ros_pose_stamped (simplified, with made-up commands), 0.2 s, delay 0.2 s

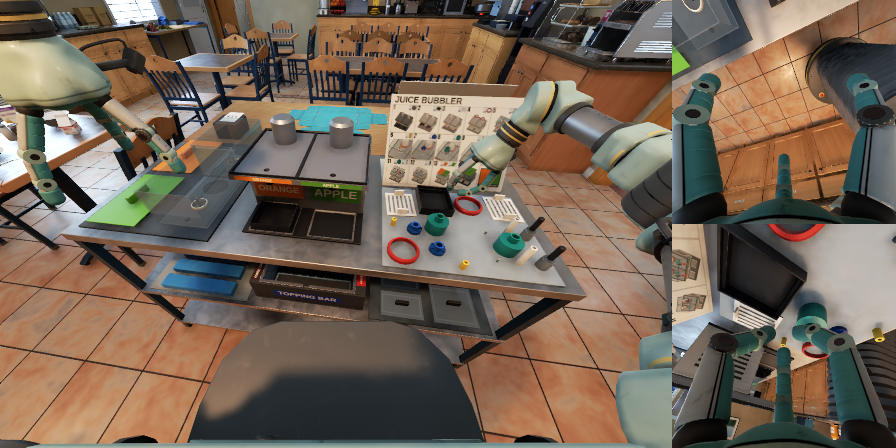R 614 -335 125, 5 40 -91, -99 14 1, 23, tips 0 -20 146, 17 10 147, -17 10 147. L 403 321 320, 0 0 -100, 0 -100 0, 142, tips 0 82 147, 71 -41 147, -71 -41 147. Base. Camera 106 0 501, 69 0 -72, 0 -100 0
right_pose: {position: {x: 0.6139, y: -0.3349, z: 0.1251}, orientation: {x: -0.642, y: 0.738, z: 0.139, w: 0.154}}
right_gripper: {position: 0.0234}
right_thumb: {thumb_x: 0.0000, thumb_y: -0.0197, thumb_z: 0.1464}
right_index: {index_x: 0.0173, index_y: 0.0098, index_z: 0.1469}
right_middle: {middle_x: -0.0170, middle_y: 0.0095, middle_z: 0.1467}
left_pose: {position: {x: 0.4029, y: 0.3208, z: 0.3205}, orientation: {x: -1.000, y: 0.000, z: 0.001, w: 0.000}}
left_gripper: {position: 0.1421}
left_thumb: {thumb_x: 0.0000, thumb_y: 0.0820, thumb_z: 0.1466}
left_index: {index_x: 0.0711, index_y: -0.0410, index_z: 0.1465}
left_middle: {middle_x: -0.0711, middle_y: -0.0410, middle_z: 0.1465}
base: {forward: 0.0000, left: 0.0000, turn_left: 0.000}

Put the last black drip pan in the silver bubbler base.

right_pose: {position: {x: 0.6136, y: -0.3403, z: 0.0611}, orientation: {x: -0.642, y: 0.738, z: 0.138, w: 0.154}}
right_gripper: {position: 0.0239}
right_thumb: {thumb_x: 0.0000, thumb_y: -0.0204, thumb_z: 0.1472}
right_index: {index_x: 0.0174, index_y: 0.0098, index_z: 0.1469}
right_middle: {middle_x: -0.0171, middle_y: 0.0095, middle_z: 0.1467}
left_pose: {position: {x: 0.4032, y: 0.3207, z: 0.3204}, orientation: {x: -1.000, y: 0.000, z: 0.001, w: 0.000}}
